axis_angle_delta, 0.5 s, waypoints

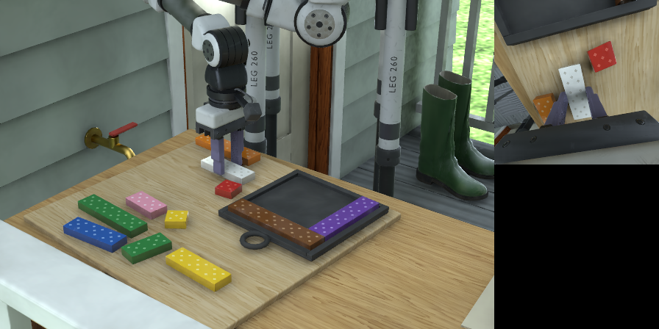R 559 -147 33, 1 0 -100, 82 -58 1, 35. Camera 1885 86 720, -88 -13 -46, -14 99 -1

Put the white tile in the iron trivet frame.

position: 0.1 0.0 1.5; rotation: 0.02 0.03 -1.00 2.0; gripper: 2.4
